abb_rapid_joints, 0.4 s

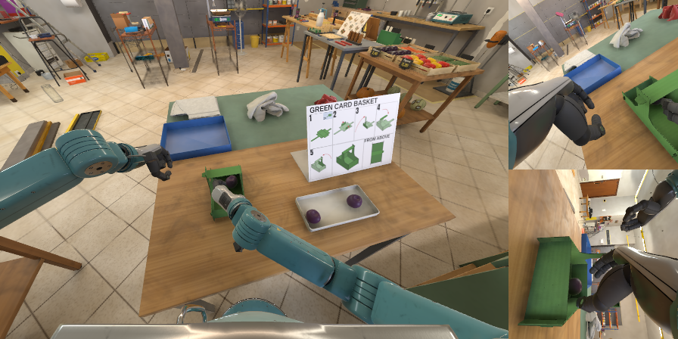R joints 26 5 -62 104 -25 -56 1, 469 81 906, 73 -12 -68, 42 86 29, 54, tips 15 12 124, 21 81 125, 4 81 126. L joints 47 64 -45 125 46 -72 71, 483 259 993, 6 -27 -96, -98 -21 0, 7, tips 17 -31 107, 18 -63 108, 6 -44 75. Torso joints 335. Base. Head 0 48. Camera 137 0 1389, 67 0 -74, 0 -100 0
T_ROB_R: MoveAbsJ [26.4,4.6,-61.7,103.5,-24.9,-55.6,0.9], vmax, fine, tool0;
T_ROB_R: g_MoveTo 54.2;
T_ROB_R: Set_thumb [15.0,11.9,124.4];
T_ROB_R: Set_index [20.9,81.0,125.4];
T_ROB_R: Set_middle [4.4,81.3,125.8];
T_ROB_L: MoveAbsJ [47.1,63.5,-44.7,124.8,45.8,-71.8,70.8], vmax, fine, tool0;
T_ROB_L: g_MoveTo 6.8;
T_ROB_L: Set_thumb [17.4,-31.2,106.7];
T_ROB_L: Set_index [17.9,-62.6,107.9];
T_ROB_L: Set_middle [6.2,-43.5,74.6];
Set_torso [335.1];
Set_base [0.0,0.0,0.0];
Set_head [0.1,48.1];

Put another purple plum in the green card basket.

T_ROB_R: MoveAbsJ [23.7,13.5,-58.3,119.4,-20.9,-64.5,-0.6], vmax, fine, tool0;
T_ROB_R: g_MoveTo 68.2;
T_ROB_R: Set_thumb [15.0,4.9,124.4];
T_ROB_R: Set_index [20.9,88.0,125.4];
T_ROB_R: Set_middle [4.4,88.3,124.8];
T_ROB_L: g_MoveTo 6.3;
T_ROB_L: Set_thumb [17.3,-31.2,106.7];
T_ROB_L: Set_index [17.4,-62.2,107.7];
T_ROB_L: Set_middle [5.3,-43.7,74.2];
Set_head [0.1,48.0];
